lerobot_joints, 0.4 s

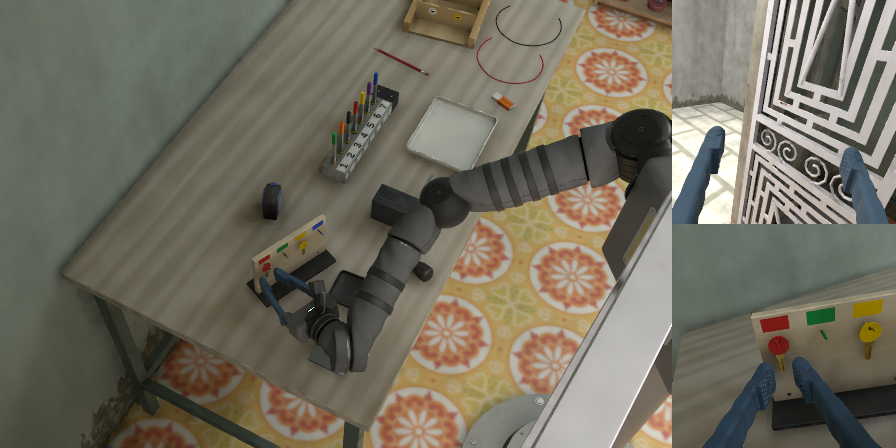R joints 67 12 -98 56 55 -128 -17, 714 -296 74, 45 -86 -26, -89 -46 0, 20. L joints -12 18 81 110 -113 99 -83, 306 631 229, 99 -12 -7, -12 -99 3, 124. Camera 791 580 1508, -13 -56 -81, -98 20 2
{"right_j1.pos": 67.3, "right_j2.pos": 12.1, "right_j3.pos": -97.7, "right_j4.pos": 55.7, "right_j5.pos": 55.2, "right_j6.pos": -127.8, "right_j7.pos": -16.9, "right_grip.pos": 16, "left_j1.pos": -12.0, "left_j2.pos": 17.8, "left_j3.pos": 81.2, "left_j4.pos": 110.0, "left_j5.pos": -112.9, "left_j6.pos": 99.1, "left_j7.pos": -83.2, "left_grip.pos": 100}

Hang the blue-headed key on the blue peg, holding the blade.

{"right_j1.pos": 65.5, "right_j2.pos": 16.1, "right_j3.pos": -86.4, "right_j4.pos": 71.0, "right_j5.pos": 62.0, "right_j6.pos": -137.3, "right_j7.pos": -5.0, "right_grip.pos": 16, "left_j1.pos": -12.0, "left_j2.pos": 17.8, "left_j3.pos": 81.2, "left_j4.pos": 110.0, "left_j5.pos": -112.9, "left_j6.pos": 99.1, "left_j7.pos": -83.1, "left_grip.pos": 100}
